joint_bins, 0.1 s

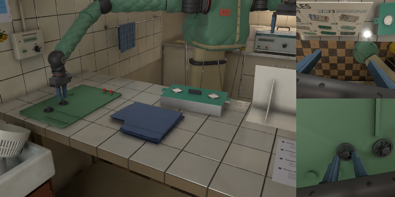R joints 84 101 -115 73 -79 61 -86, 357 -1048 45, 0 0 -100, 81 -59 0, 29. L joints 94 32 -82 114 -84 98 -151, 657 4 397, 0 0 -100, -81 -59 0, 110. Torso joints 854. Base. Camera 1707 -850 589, -90 18 -40, 20 98 0

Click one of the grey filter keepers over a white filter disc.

127 127 126 127 130 126 127 68 128 128 128 128 128 128 128 255 128 128 128 128
